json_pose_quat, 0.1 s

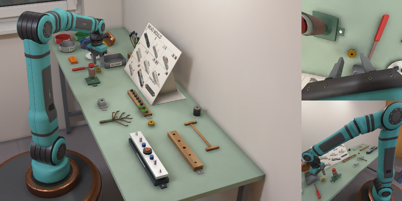R 377 455 51, 0 -1 -100, -57 82 -1, 50. Camera 130 -1571 1050, 23 82 -52, 97 -26 1
{"arm": {"position": [0.377, 0.455, 0.051], "rotation": [0.001, -0.300, 0.954, -0.003], "gripper": 0.050}}

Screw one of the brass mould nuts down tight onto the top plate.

{"arm": {"position": [0.377, 0.457, 0.048], "rotation": [0.000, -0.302, 0.953, -0.002]}}
